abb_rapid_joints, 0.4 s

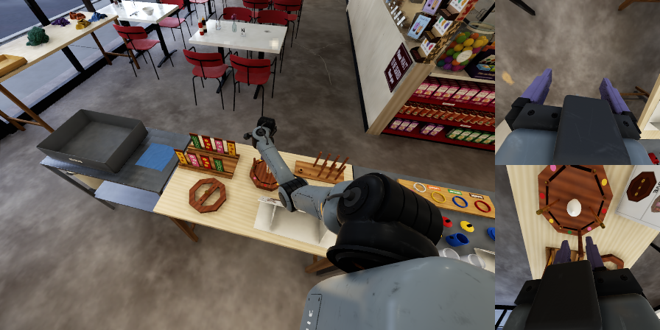R joints 18 21 40 68 43 -96 63, 366 -661 213, 0 0 -100, -51 86 0, 32. L joints -27 16 -20 135 -4 -95 29, 276 168 260, 18 0 -98, 0 -100 0, 94. Torso joints 668. Base. Head -66 55. Camera 189 -66 991, 24 -52 -82, -91 -41 0
T_ROB_R: MoveAbsJ [17.6,20.7,39.9,67.7,42.8,-95.8,62.8], vmax, fine, tool0;
T_ROB_R: g_MoveTo 31.8;
T_ROB_L: MoveAbsJ [-26.7,15.6,-19.9,135.1,-4.2,-95.3,29.3], vmax, fine, tool0;
T_ROB_L: g_MoveTo 94.0;
Set_torso [668.5];
Set_base [0.0,0.0,0.0];
Set_head [-65.9,54.9];

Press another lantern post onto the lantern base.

T_ROB_R: MoveAbsJ [11.9,21.7,52.3,69.9,39.9,-95.5,54.4], vmax, fine, tool0;
T_ROB_L: MoveAbsJ [-26.7,15.7,-20.0,135.1,-4.2,-95.3,29.4], vmax, fine, tool0;
Set_base [0.1,0.0,0.0];
